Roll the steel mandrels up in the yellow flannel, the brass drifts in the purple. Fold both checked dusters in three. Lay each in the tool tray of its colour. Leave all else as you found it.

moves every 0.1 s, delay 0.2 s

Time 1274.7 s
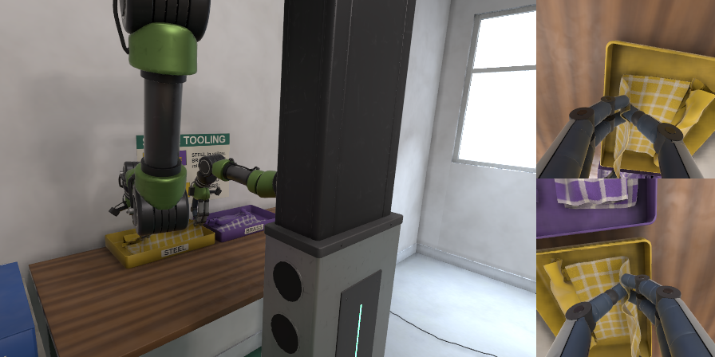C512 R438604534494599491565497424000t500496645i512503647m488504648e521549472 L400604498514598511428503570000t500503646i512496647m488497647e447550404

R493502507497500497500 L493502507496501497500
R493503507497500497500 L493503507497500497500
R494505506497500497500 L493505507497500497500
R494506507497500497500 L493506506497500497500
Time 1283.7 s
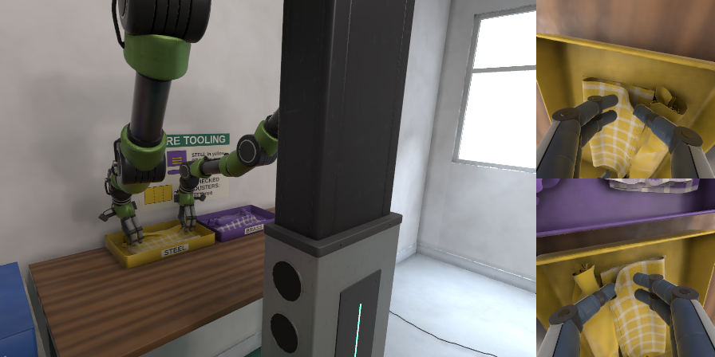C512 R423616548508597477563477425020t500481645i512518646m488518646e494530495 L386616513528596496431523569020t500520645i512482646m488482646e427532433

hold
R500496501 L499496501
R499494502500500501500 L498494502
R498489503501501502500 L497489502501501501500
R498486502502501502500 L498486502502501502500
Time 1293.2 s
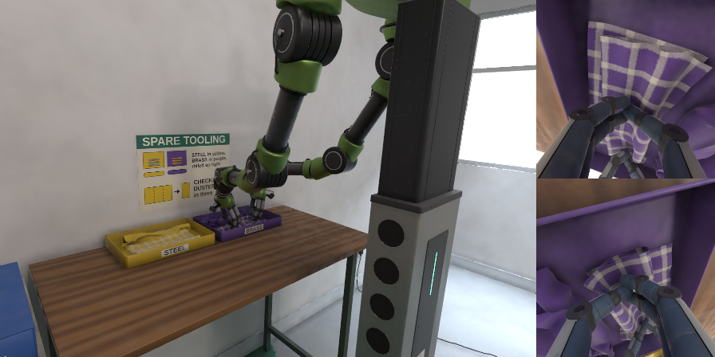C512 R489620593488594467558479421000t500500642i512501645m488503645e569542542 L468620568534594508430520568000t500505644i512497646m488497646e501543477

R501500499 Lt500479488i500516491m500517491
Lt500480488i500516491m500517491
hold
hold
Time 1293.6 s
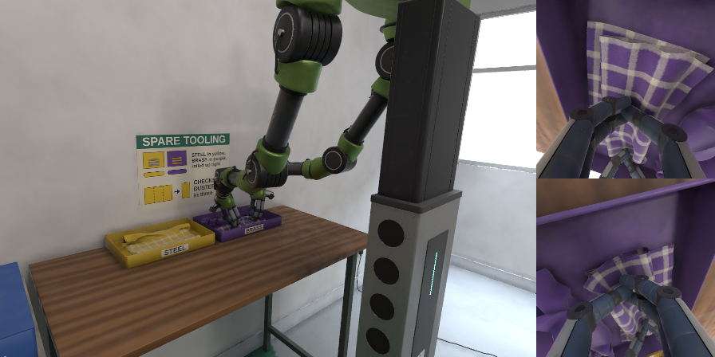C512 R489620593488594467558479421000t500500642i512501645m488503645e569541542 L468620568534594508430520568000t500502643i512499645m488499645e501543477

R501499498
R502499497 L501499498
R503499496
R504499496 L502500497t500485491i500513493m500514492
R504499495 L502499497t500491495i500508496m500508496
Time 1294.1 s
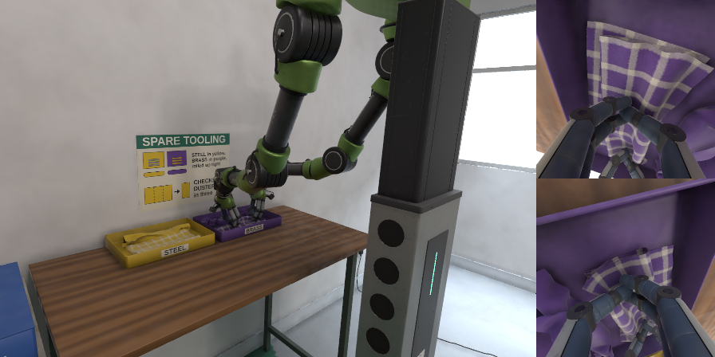C512 R489620592488594467558479421000t500500642i512501645m488503645e569542541 L468620568534594508430520568000t500501642i512499645m488499645e501543477

R504499495 L503499497t500498498i500503498m500503498
R504499494 L503499497m500504498
R505499494 Lt500488493i500511495m500512494
R504499494 L502499497t500481489i500515492m500517491
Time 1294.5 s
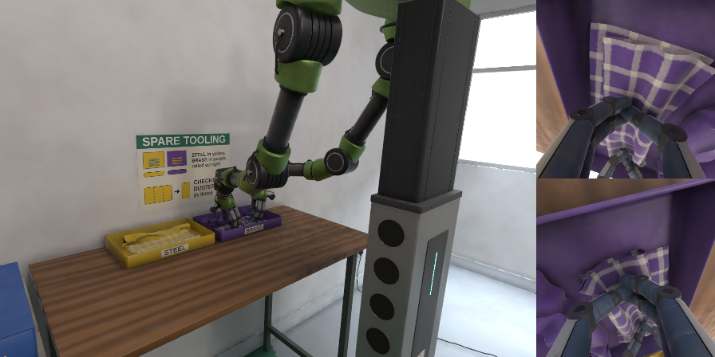C512 R490620591488594467558480421000t500500642i512501645m488503645e571543540 L469620567534594508430520568000t500503643i512498645m488498645e501543476

R504499495 L502499497i500515492
R504499495 L503499497
R505499495 L503500497t500489494i500510495m500510495
R505499494 Lt500495497i500505497m500505497
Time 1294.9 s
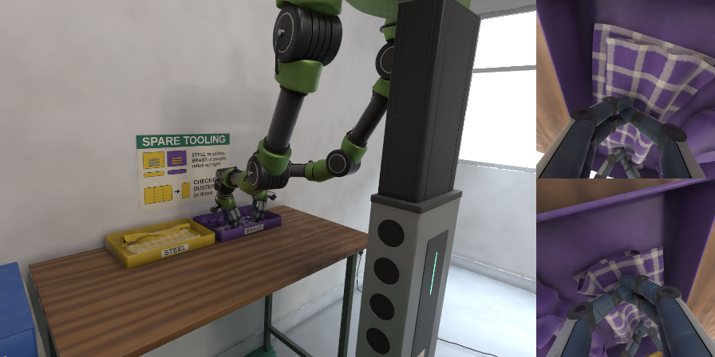C512 R491620589488594467558480421000t500500642i512501645m488503645e572544539 L469620566534594508430520568000t500501642i512499644m488500645e502544475

R505500494 L502499497t500501500i500499500m500500499
R504499495 L502499497t500504502i500497501m500497501
R503499496 Lt500495498i500504498m500505498
L502499498t500486492i500512494m500513494
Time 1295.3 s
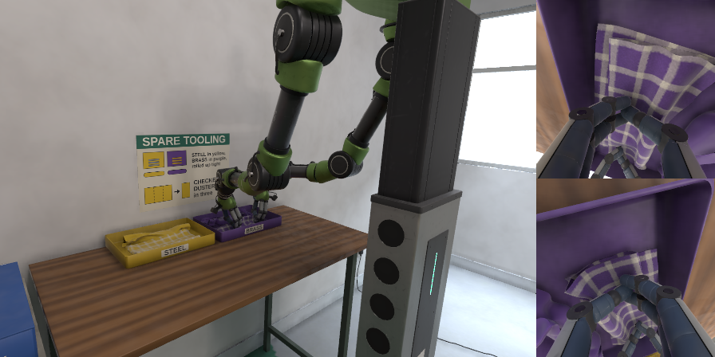C512 R492620588488594467558479421000t500500642i512501645m488503645e574545537 L470620566534594508430520568000t500503643i512497645m488498645e502544474

R502500497 Lt500482489i500516492m500517491
Lt500488493i500511495m500511494
Lt500495497i500505497m500505497
Lt500502501i500499500m500499500
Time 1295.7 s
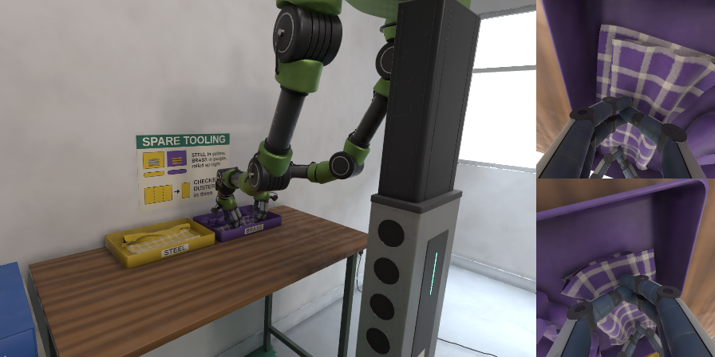C512 R493620587488594467558479421000t500500642i512501645m488503645e574545537 L470620565534594508430520568000t500501641i512499644m488500645e503544474

R501499499 Lt500505502i500496501m500497501
hold
Lt500504501i500498501m500498501
R501498499
R500496499 L500497499
R500494500 L500495500
R499492501 L499493500
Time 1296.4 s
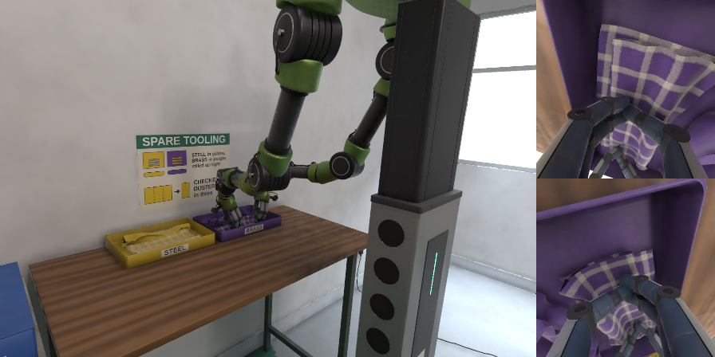C512 R493620587488594467558479421000t500500642i512501645m488503645e574545536 L470620565534594508430520568000t500506643i512496646m488497646e503544474

R498492501 L499493501t500497499i500503499m500503499
R497494502 L498494502t500488494i500510495m500510495
R496496502 L498496504t500480488i500517491m500516491
R495498503 L497498505t500486493i500512494m500511494
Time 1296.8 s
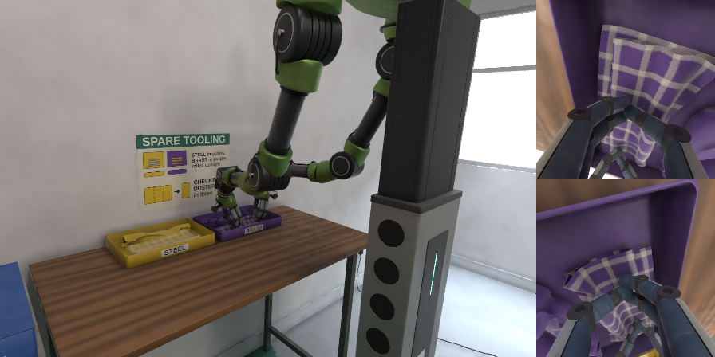C512 R492618588488594467558480421000t500500642i512501645m488503645e574545537 L470618566534594508430520568000t500504642i512498645m488498645e502544474

R494499504 L497500506t500495497i500506497m500505497
R494500504t500515491i500486493m500488494 L497501506t500502501i500500501m500500501
R495501504t500509495i500491496m500493497 L498501504t500505502i500497501m500497501
R497503502t500503498i500496498m500498499 L499502503t500504502
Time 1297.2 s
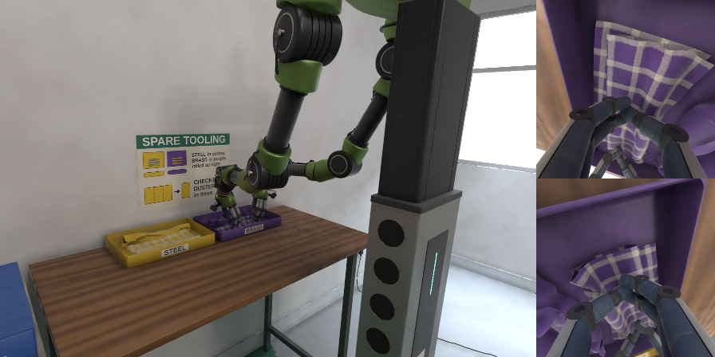C512 R490618589488594467558479421000t500500642i512502645m488503645e572544538 L469618568534594508430520568000t500504642i512497646m488497646e501543476

R498504501t500497501i500501500m500503501 L500503501
R499505500t500501500i500497499m500499500 L500504500
R500504500t500511494i500489495m500491496 L500505499t500497499i500503499m500504499
R500504499t500520488i500483491m500484492 L500504499t500487494i500510495m500511495
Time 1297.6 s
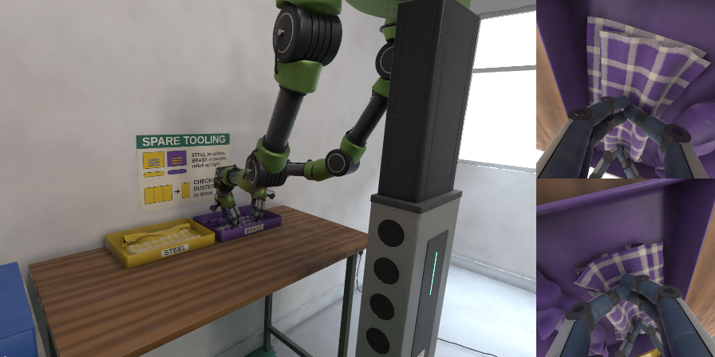C512 R489619590488594467558479421000t500498643i512503646m488505646e571543539 L468619569534594508430520568000t500507643i512496646m488496646e501542478

Rt500519488i500483491m500485492 Lt500479488i500517491m500518491
R501501499t500518489i500483491m500485492 Lm500517491
L501500499t500483490
Li500515492
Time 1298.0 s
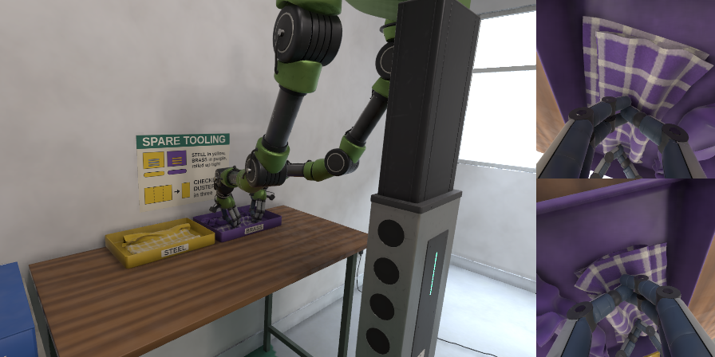C512 R489620590488594467558479421000t500501642i512501645m488502645e570543540 L468620569534594508430520568000t500501641i512499644m488500645e500542478

hold
Lt500484491m500516491
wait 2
R501499498 L501499498
R502499497 L502499498t500484491
R503499496 L503499497
R504499495 L503499497
R504499495 L503499496
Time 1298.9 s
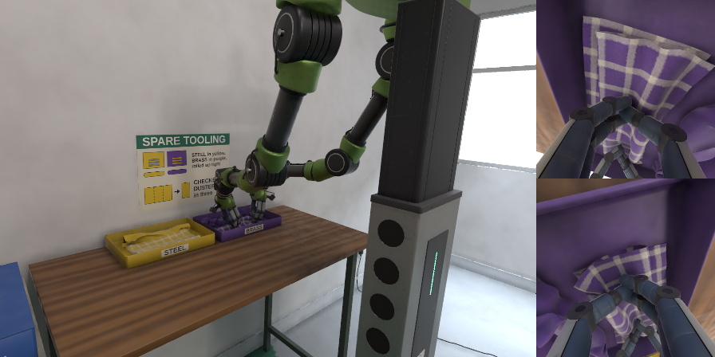C512 R490620589488594467558480421000t500501642i512501645m488502645e571543539 L469620569534594508430520568000t500501641i512499644m488500645e501542478

R504500495 L503499496
R504500495 L503499496
R504500495 L503500497
R504499496 L503499497
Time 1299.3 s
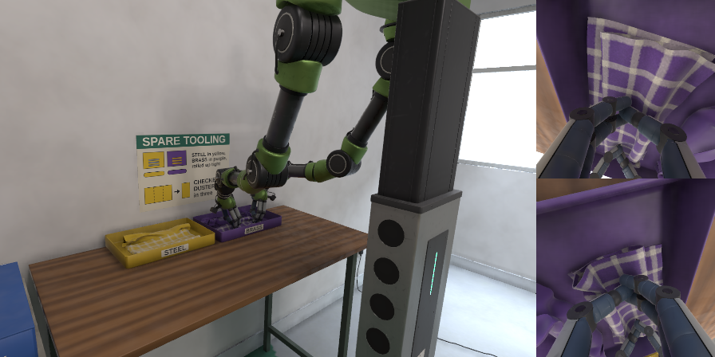C512 R491620588488594467558480421000t500501642i512501645m488502645e572544538 L469620568534594508430520568000t500501641i512499645m488500645e501543476

R503499496 L503499497
R503499496 L503499496
R503499496 L503499496
R503499496 L503500497
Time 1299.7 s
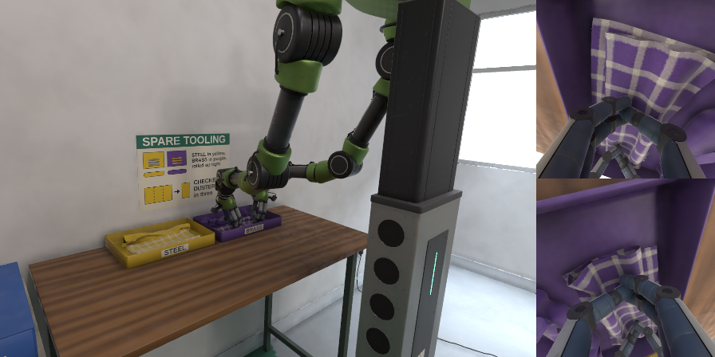C512 R492620587488594467558479421000t500501642i512501645m488502645e573545537 L470620567534594508430520568000t500501641i512499645m488500645e502544475

Ri500484491
R502500497 L502499498
hold
hold
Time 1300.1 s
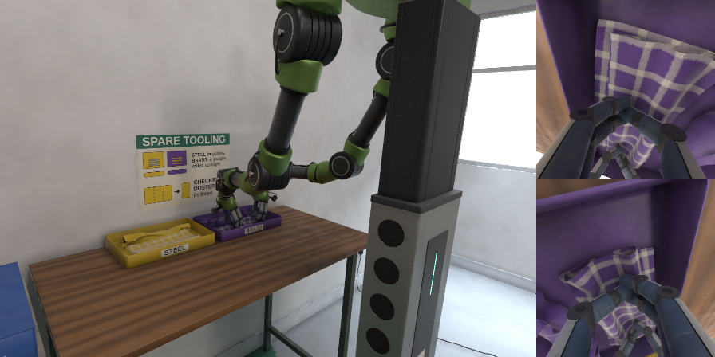C512 R492620586488594467558479421000t500501642i512501645m488502645e574545536 L471620566534594508430520568000t500501641i512499645m488500645e502544475

R501499499
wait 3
R500495499 L500495500
R500491500 L500490500
R500484500 L499483500
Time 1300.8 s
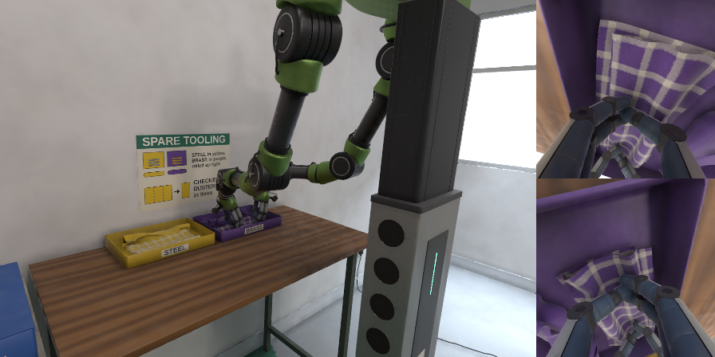C512 R493620586488594467558479421000t500501642i512501645m488502645e574545536 L471620566534594508430520568000t500501641i512499645m488500645e503544474

R501480501 L499478499
R501477502 L497475499
R502477503501500500500 L496474497500500501500m500515492
R502477504502500500500 L494475496501500502500t500489494i500510495m500510494
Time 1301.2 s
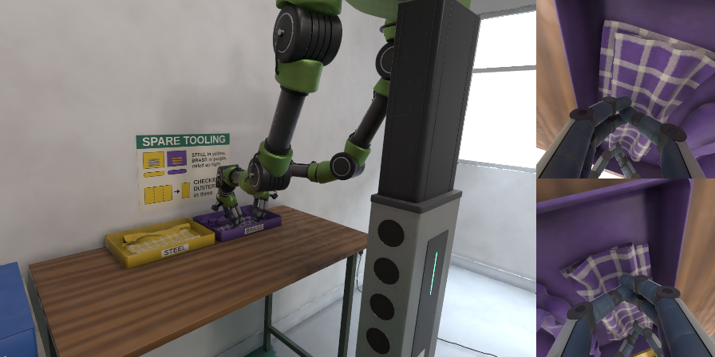C512 R492616586488594467558480421000t500501642i512501645m488502645e575546536 L470615566534594508430519568000t500501641i512499645m488500645e503545473

R504477505503500500500t500512493i500489494m500491495 L493476494501500503500t500495497i500505497m500506497
R505477506504499500500t500506497i500494497m500496498 L491477491501500504500t500501501i500501500m500501500
R507478507506499500500t500499500i500499499m500501500 L489478489500500505500t500505502i500498501m500498501
R508479508507499500500t500496501i500502500m500503501 L487478487501501506500
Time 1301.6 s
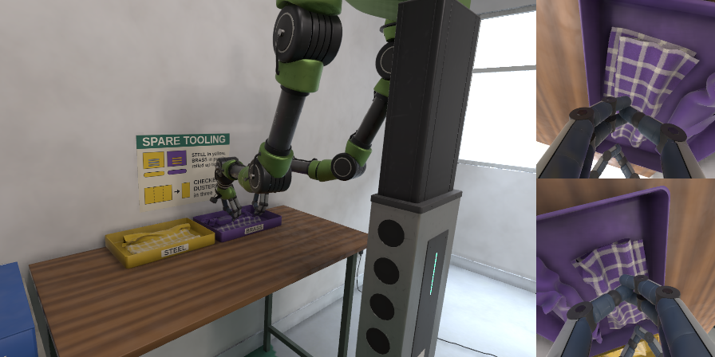C512 R493609588488594469557481420000t500501642i512501645m488503645e576546535 L468608565532594509429517569000t500502642i512498645m488499645e504546471

R509479510508500500500i500501500 L485479486501501507500
R510479512509500500500t500497501 L483480484501501508500
R511480512510500499500 L482481483501500509500
R511482512510499499500 L482484482501500509500m500499500
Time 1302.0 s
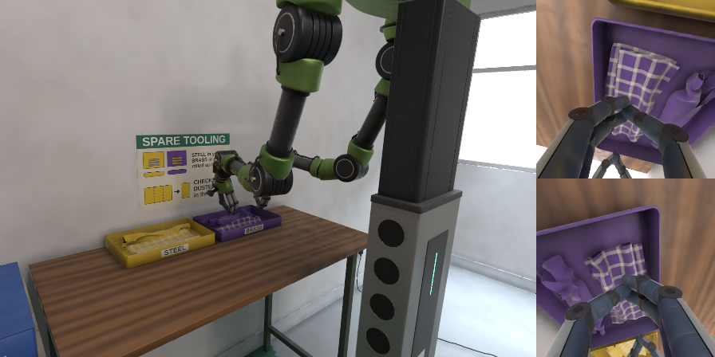C512 R495602591488596476558488420000t500498643i512503646m488505646e578547533 L464601562525596510429512569000t500504643i512496646m488497646e504547468

R510484511509499499500i500501501 L484487483501500508500t500502501
R509487509508499500500 L486489486501501507500
R507491506506500500500 L490493489
Ri500501500 L494495493500500503500
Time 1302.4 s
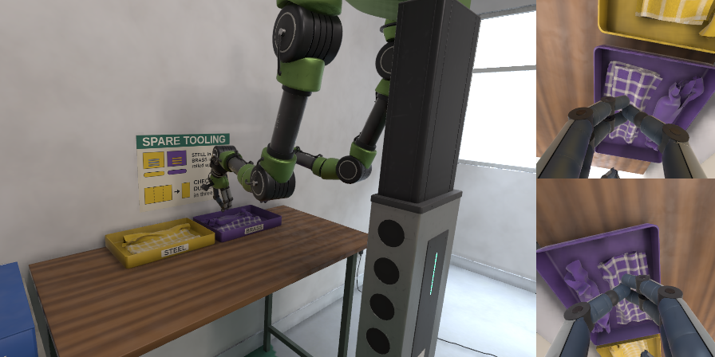C512 R499597595489599487559495419000t500497643i512503646m488505646e581548532 L458596557516598511428504569000t500504643i512496646m488497646e506548464

R502497501t500498500
L500499499500500501500
hold
Rt500498501 L501500499
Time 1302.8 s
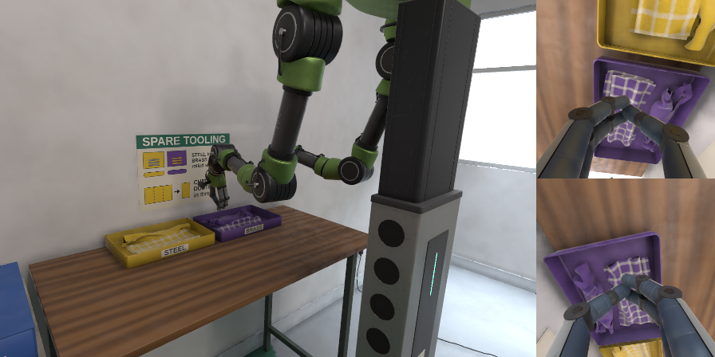C512 R500595596489599491559499419000t500497642i512503646m488506646e581549531 L455595555513599511428501570000t500504643i512496646m488497646e506549463

Rt500498501 L501499499
R503498498t500494502i500506502m500504501 L502497497t500506502i500495501m500495501
R507495495501500501500t500476504i500522504m500520503 L504495493501500501500t500523504i500480503m500480503
R512491491502500501500t500464503i500535503m500530502 L506491486501499502500t500538503i500467503m500466503
